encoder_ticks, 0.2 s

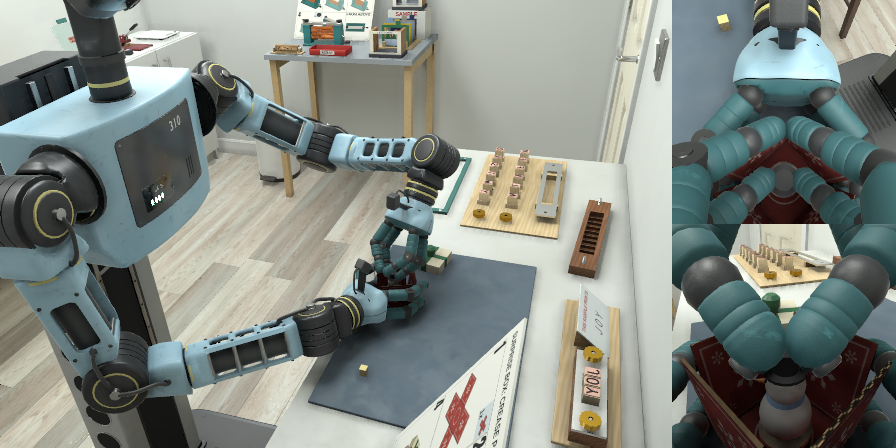R joints 6 2 -34 89 -109 34 -159, 463 142 837, 40 90 -18, 91 -41 0, 87, tips 19 -51 131, 19 52 131, -19 49 132, -19 -49 132. L joints 41 35 -37 89 89 -97 14, 454 118 885, -26 -58 -77, -92 40 0, 0, tips 19 8 129, 19 -7 129, -19 -12 131, -19 12 131. Torso joints 672. Base. Camera 655 -696 1489, -29 81 -51, 95 30 -6
2111,2066,1656,3063,813,2432,234,87,19,-51,131,19,52,131,-19,49,132,-19,-49,132,2510,2441,1629,3063,3064,940,2213,0,19,8,129,19,-7,129,-19,-12,131,-19,12,131,672,0,0,2048

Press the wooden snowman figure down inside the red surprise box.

2111,2066,1656,3063,813,2432,234,86,19,-51,131,19,52,131,-19,50,132,-19,-49,132,2503,2445,1629,3058,3062,943,2201,0,19,8,129,19,-7,128,-19,-7,128,-19,7,128,672,0,0,2048
